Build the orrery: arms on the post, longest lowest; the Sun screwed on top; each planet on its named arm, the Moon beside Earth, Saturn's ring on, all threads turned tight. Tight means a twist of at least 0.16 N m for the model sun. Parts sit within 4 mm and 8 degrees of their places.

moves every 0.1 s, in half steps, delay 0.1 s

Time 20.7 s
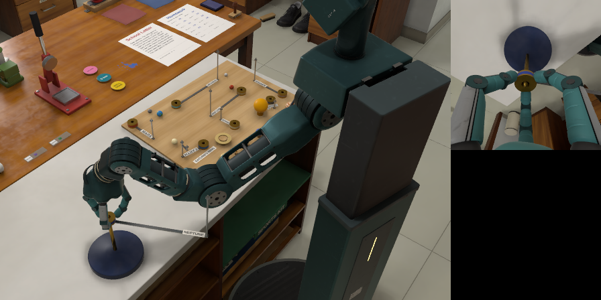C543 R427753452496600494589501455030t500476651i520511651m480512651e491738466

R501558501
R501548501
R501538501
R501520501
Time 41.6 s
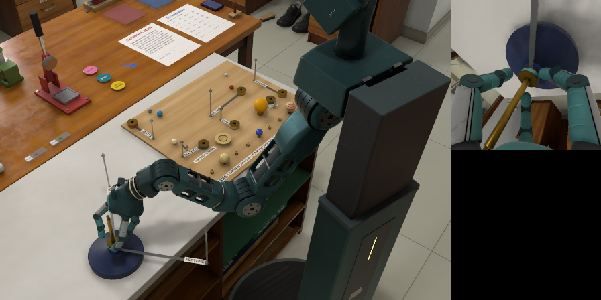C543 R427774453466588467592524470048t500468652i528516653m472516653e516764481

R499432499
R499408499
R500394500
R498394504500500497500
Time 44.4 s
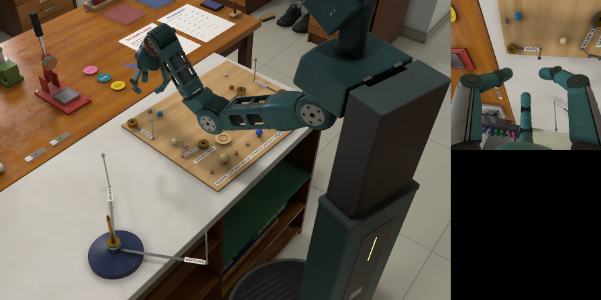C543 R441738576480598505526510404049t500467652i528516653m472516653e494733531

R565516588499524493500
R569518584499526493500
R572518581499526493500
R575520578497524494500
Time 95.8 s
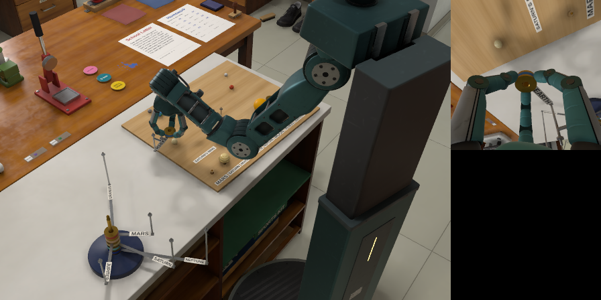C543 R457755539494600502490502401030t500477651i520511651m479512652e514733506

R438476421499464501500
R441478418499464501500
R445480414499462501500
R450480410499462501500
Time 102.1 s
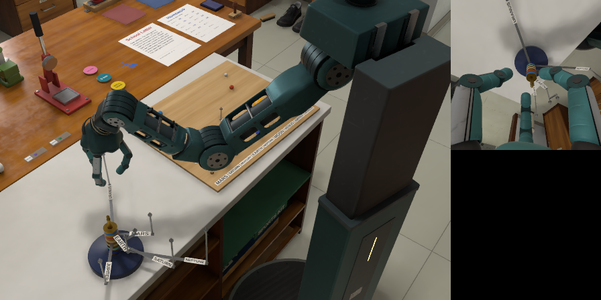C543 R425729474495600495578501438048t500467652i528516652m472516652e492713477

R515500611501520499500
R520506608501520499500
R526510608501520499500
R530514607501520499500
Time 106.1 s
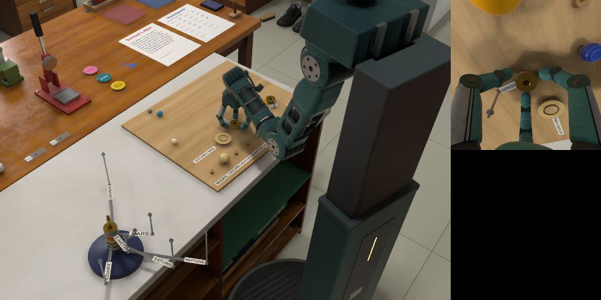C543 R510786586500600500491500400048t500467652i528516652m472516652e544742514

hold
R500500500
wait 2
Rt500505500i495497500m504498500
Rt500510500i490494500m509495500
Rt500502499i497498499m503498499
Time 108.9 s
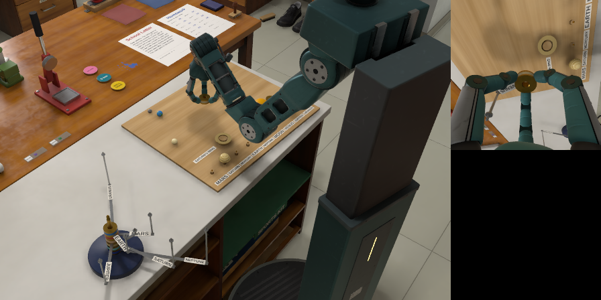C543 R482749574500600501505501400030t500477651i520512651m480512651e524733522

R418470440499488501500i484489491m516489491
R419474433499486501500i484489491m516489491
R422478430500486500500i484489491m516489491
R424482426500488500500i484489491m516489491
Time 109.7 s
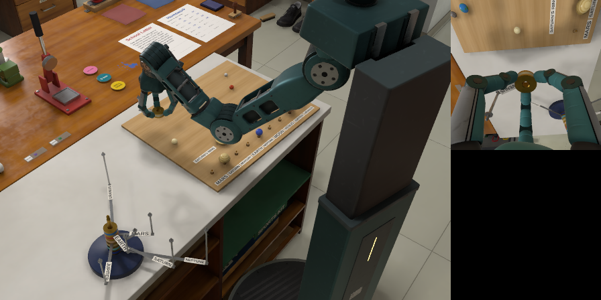C543 R449740543500600501524500403030t500477651i520511651m480512651e503724511

R445492408499488501500i484489491m516488491
R448494406499488501500i484488491m516488491
R454496403500488500500i485488491m516488491
R458498401500488500500i485488491m516488491
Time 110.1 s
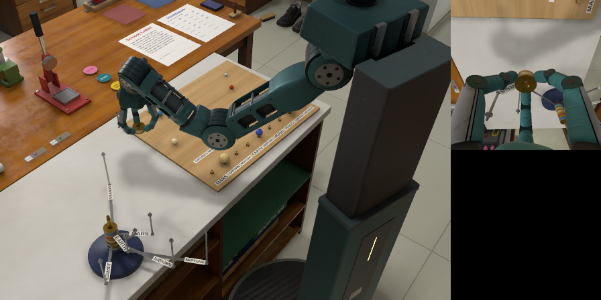C543 R437739523501600501533500406030t500477651i520511651m480512651e497720501

R463498400500488503500i485488491m516488491
R468500400500488503500i485488492m516488491
R474500398500488500500i485488492m516488491
R477502395499488499500i485488492m516488491
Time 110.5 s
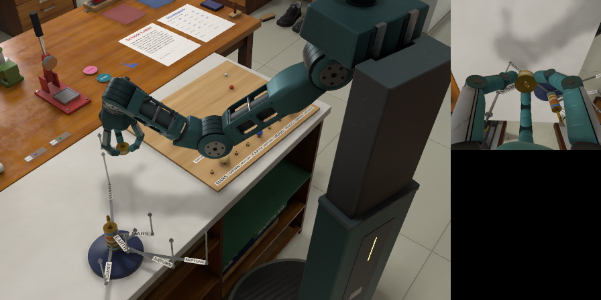C543 R429739501500600501541501409030t500477651i520511651m480512651e493717489

R481502393499488501500i485488492m516488491
R488504395499488501500i485488492m516488491
R492504397500490500500i485488492m516487491
R496504401500490500500i485488491m516487491
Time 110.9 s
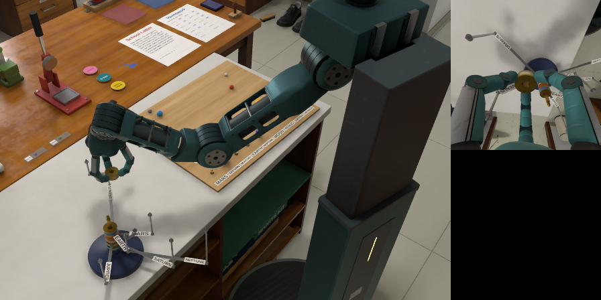C543 R426740478500600501549501413030t500477651i520512651m480512651e491713477

R501504411499490501500i485487491m515487491
R503504422499492501500i485487492m515487491
R504504435500494500500i485487492m515487491
R504502449500494500500i485487492m515487491
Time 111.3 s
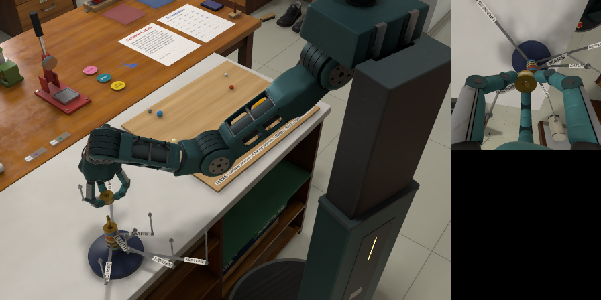C543 R426741459500600501555501416030t500477651i520511651m480512651e492709467

R504502463i485487491m515487491
R505502476497498500500i485487491m515487491
R503500489i485487491m515487491
Ri485487491m515487491
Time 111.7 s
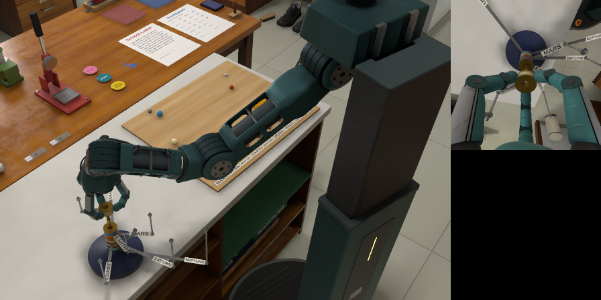C543 R426742452500600500557501418030t500477651i520511651m480512651e493708463

Ri485487491m515487491
Ri485487491m515486491
R500500500i485487491m515486491
R500508500i485487491m515486491
R500518503i485487491m515486491
R500534503503500500500i486487491m515486491
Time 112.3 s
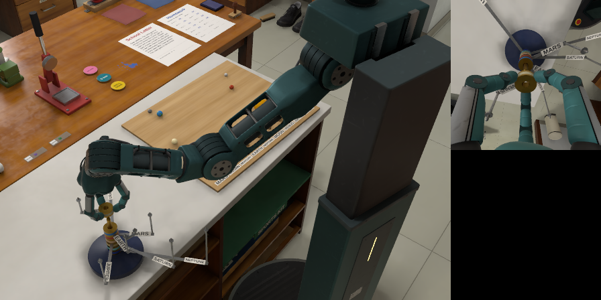C543 R426742452500600500557500418030t500477651i520511651m480512651e493708463

R501546501i486486491m515486491
R501548499i486486491m515486491
R500544500i486486492m515486491
R500536503i486487492m515486491
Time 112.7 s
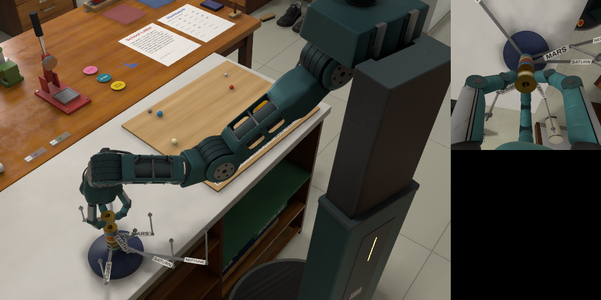C543 R426751452500600501557501418030t500477651i520511651m480512651e495711463

R500522503i486486492m515486491
R501510501i486486491m515486491
Ri486486491m515486491
Ri486486491m515486491
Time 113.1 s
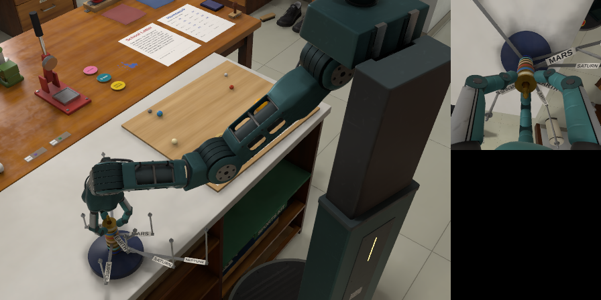C543 R426757452500600501557501418030t500477651i520511651m480512651e495712464

Ri486486492m515486491
Rt500508497i489490494m512490494
Rt500503499i496496498m504496498
Rt500499500i501500500m499500500
Rt500499500
Rt500498500i501501500m499501500
Rt500498500i502501500m499501500
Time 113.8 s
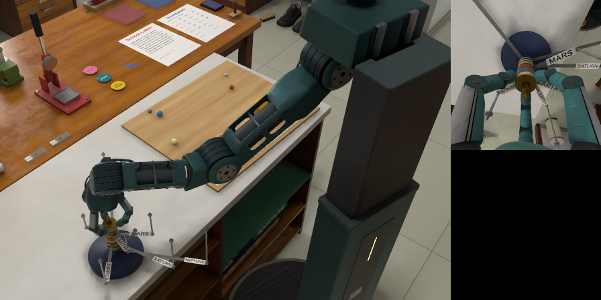C543 R426757452500600501557501418034t500475651i521512652m478513652e496712464

Rt500497500i503502500m498501500
Rt500498500
Ri502501500m498501500
Rt500498500i503502500m498501500
Rt500497501m497502501
Rt500497501i503502501
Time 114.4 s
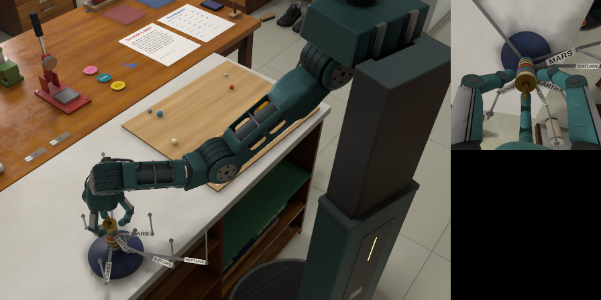C543 R426757452500600501557501418042t500471651i526515652m475515652e496712464

hold
hold
R500484500t500498500m499501500
R500466500
R499450501
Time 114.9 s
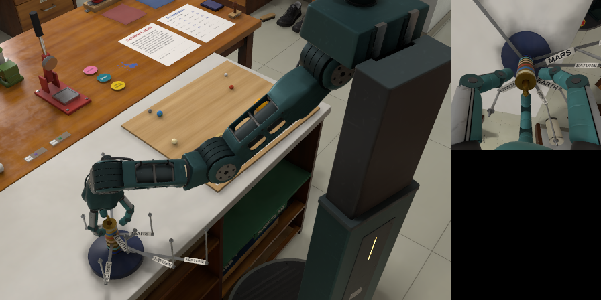C543 R426754452500600501557501418048t500468652i528516653m472516653e495712464

R499440501
R500438500
R500444500
R500456500
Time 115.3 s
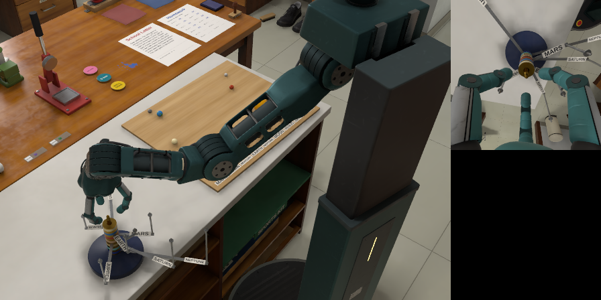C543 R426742452500600501557501418049t500467652i528516653m472516653e493708463

R501466501
R500480500
hold
hold
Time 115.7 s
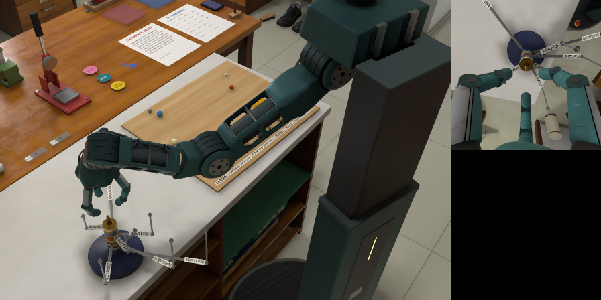C543 R426736452500600501557501418049t500467652i528516653m472516653e491706462

hold
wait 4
B496500497
B486500488
R501500499 B471501476
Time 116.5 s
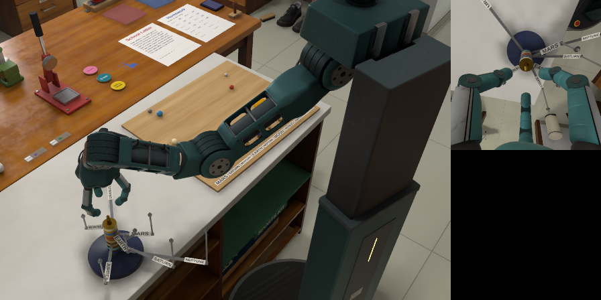C543 R426736453500600501556501417049t500467652i528516653m472516653e492705462

R506498497 B457501465
B447502459
B442502454
R501500498500500500500 B442502452
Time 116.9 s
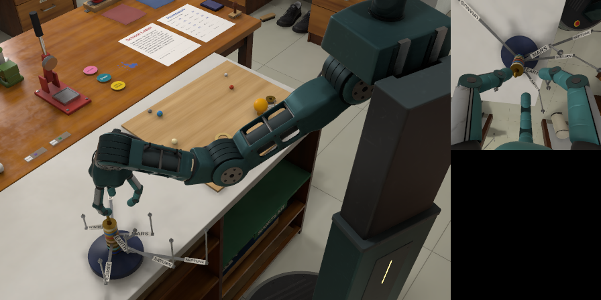C543 R435736452500600501547501412049t500467652i528516653m472516653e499706455

B446502455
B454502461
R498502503 B466501472
B481501485
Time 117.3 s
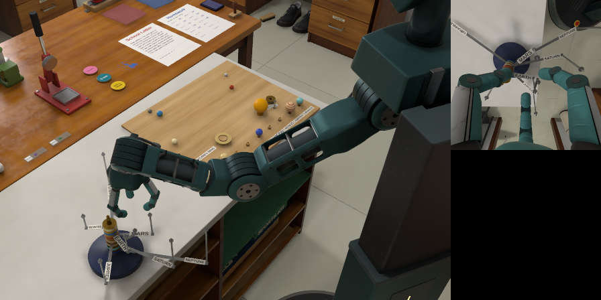C543 R445736450500600501535501406049t500467652i528516653m472516653e509706445

R496502502 B495500493
B504500489
B509500476
R500500507 B513500461
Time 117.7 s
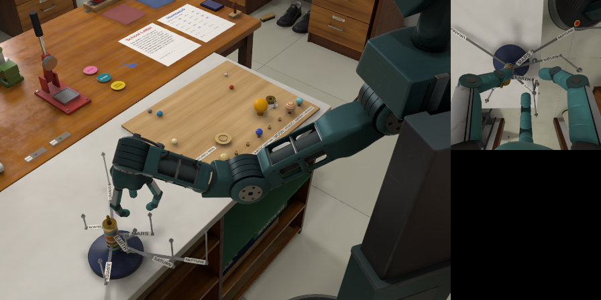C543 R446736453500600501532501405049t500467652i528516653m472516653e511706443

B516500449
B519499440
R501500503 B522499432
B524499427
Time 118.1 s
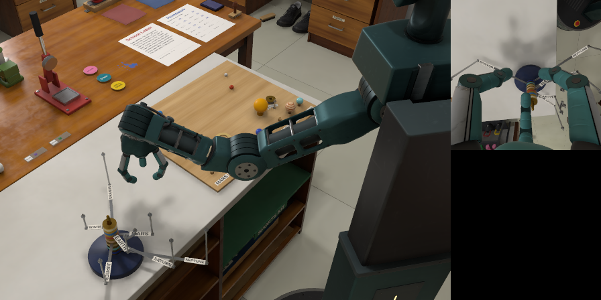C543 R448736482500600501517501401049t500467652i528516653m472516653e511706461

R501500504 B525498423
B525498421
B524498424
B523498429
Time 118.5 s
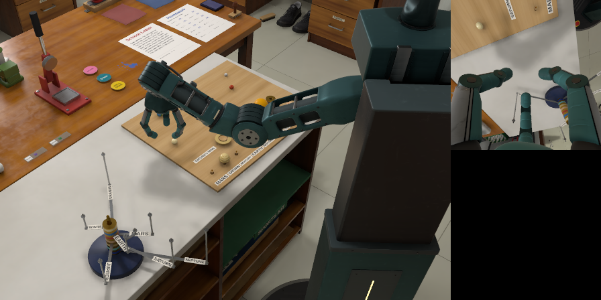C543 R460736524501600501495501400049t500467652i528516653m472516653e516706488

B521499435
R500500498 B518499445
B514499455
R498500496 B511499467
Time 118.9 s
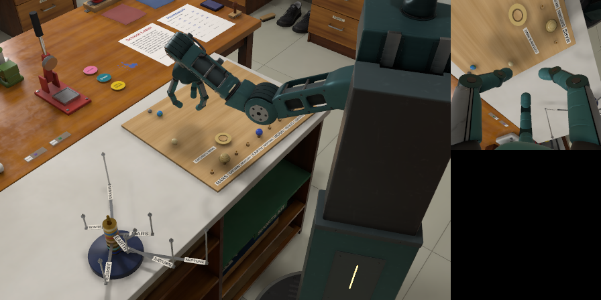C543 R476736555501600501476501403049t500467652i528516653m472516653e526706510

B507499482
R498498494 B503500494
hold
hold
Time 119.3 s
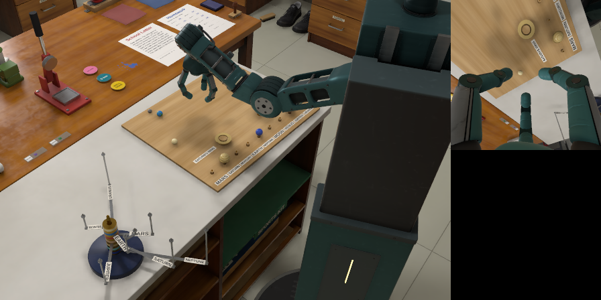C543 R482736562501600501472501404049t500467652i528516653m472516653e530706517

hold
hold
hold
R513504513500498500500
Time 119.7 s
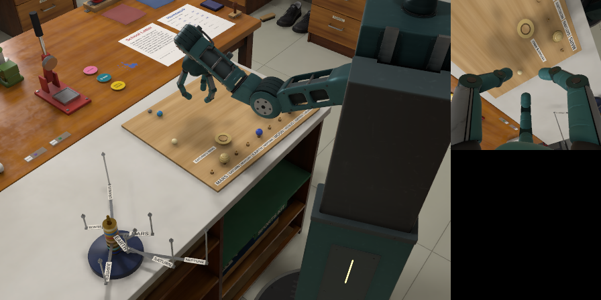C543 R481736561501600501472501404049t500467652i528516653m472516653e530706517

R528508526500494500500
R548516544500490500500
R561520559500486500500
R570526566500484500500
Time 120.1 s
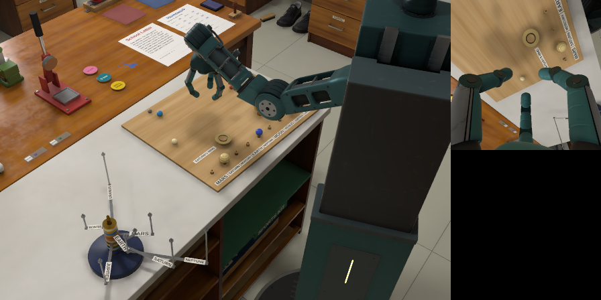C543 R489739568501600501477501403049t500467652i528516653m472516653e534709519

R572528568500484502500
R572528568500484502500
R572528568500484500500
R572532568500484500500
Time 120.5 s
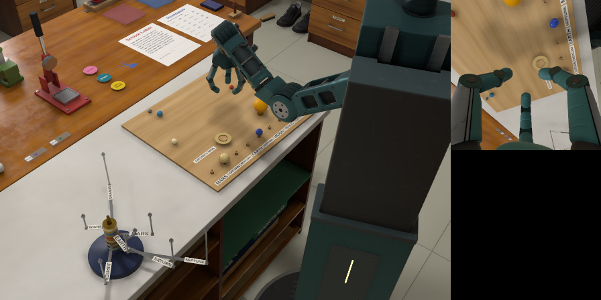C543 R504745583500600501489501401049t500467652i528516653m472516653e545716526

R572534568500484500500
R570534568500486500500
R570536568500486500500
R570538566500486500500
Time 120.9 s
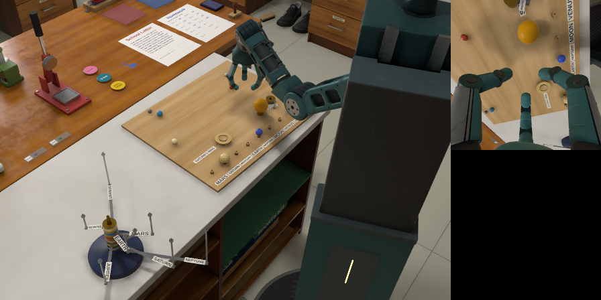C543 R520752598500600500500500400049t500467652i528516653m472516653e556720532

R570540566502486500500
R566542563502486502500
R563544557500488502500
R555544549500490500500
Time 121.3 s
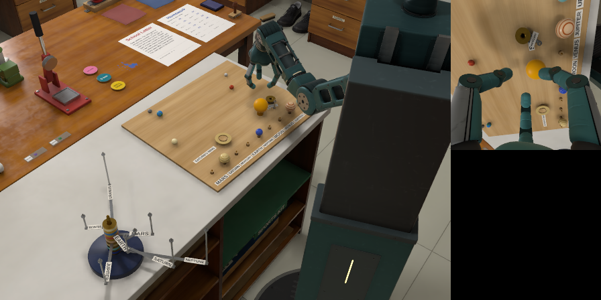C543 R534761612500600500511500401049t500467652i528516653m472516653e565721538

R544542540502492500500
R531538529502494500500
R522536520500496500500
R513528511500496500500
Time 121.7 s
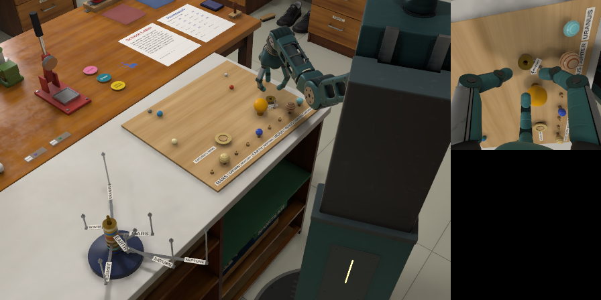C543 R543770620500600500517500401049t500467652i528516653m472516653e570719542

R506522503
R502512502
hold
hold
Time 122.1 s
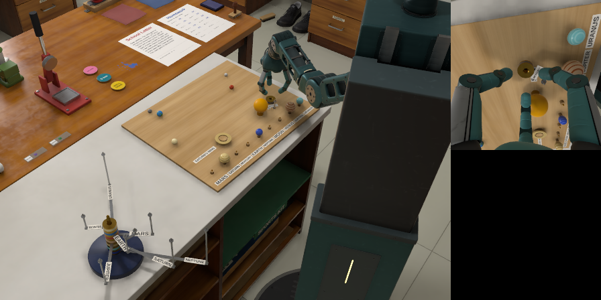C543 R544774621500600500518500402049t500467652i528516653m472516653e572719543

hold
R500518498
R500536498502502500500
R500546500
R500544500
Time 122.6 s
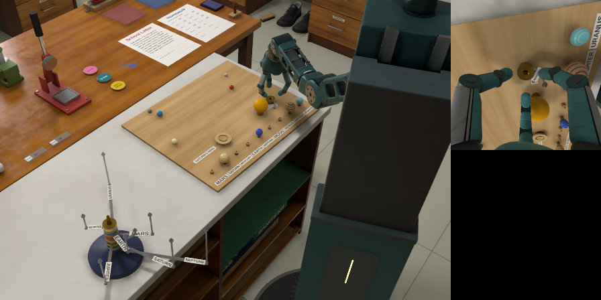C543 R544778621500600500517500402049t500467652i528516653m472516653e572719542

R500534500
R500524500
R500512500
hold
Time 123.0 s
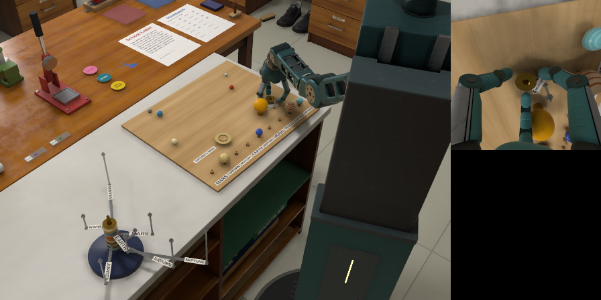C543 R544785621500600500517500401049t500467652i528516653m472516653e571719543

hold
hold
Rt500504501i495497500m505497500
Rt500510501i491495500m510494500
Rt500511500i495497500
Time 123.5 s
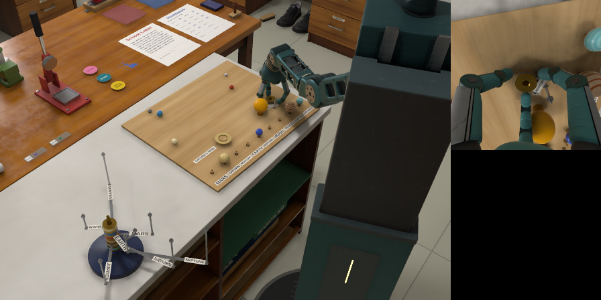C543 R544786621500600501517501401044t500469653i526515653m474515653e571719543

Rt500506500i495497500m505497500
Rt500503498i495497498m504498498
Rt500509496i487493494m512493494
Rt500515493i481489489m519489489
